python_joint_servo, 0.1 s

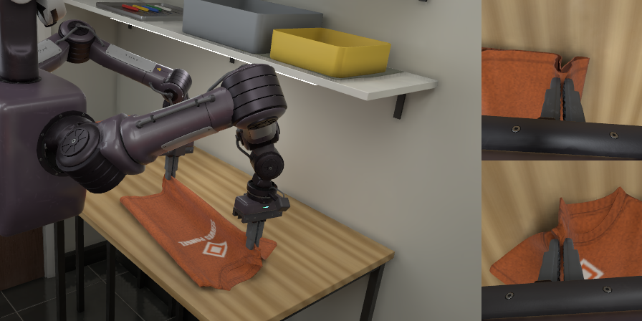R joints -46 136 29 108 -57 23 66, 459 -297 72, -5 1 -100, -97 22 5, 4. L joints 110 17 -122 79 -70 25 48, 550 113 72, -5 1 -100, 97 -22 -5, 3. Torso joints 651. Base. Camera -406 -981 722, 70 61 -37, 68 -72 10
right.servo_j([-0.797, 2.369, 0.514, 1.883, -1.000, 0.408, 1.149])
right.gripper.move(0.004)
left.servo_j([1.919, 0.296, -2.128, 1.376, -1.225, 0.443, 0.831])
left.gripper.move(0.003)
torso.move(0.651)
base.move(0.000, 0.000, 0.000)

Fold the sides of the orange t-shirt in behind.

right.servo_j([-0.760, 2.358, 0.514, 1.911, -1.025, 0.428, 1.154])
right.gripper.move(0.002)
left.servo_j([1.943, 0.313, -2.115, 1.409, -1.250, 0.455, 0.837])
left.gripper.move(0.001)
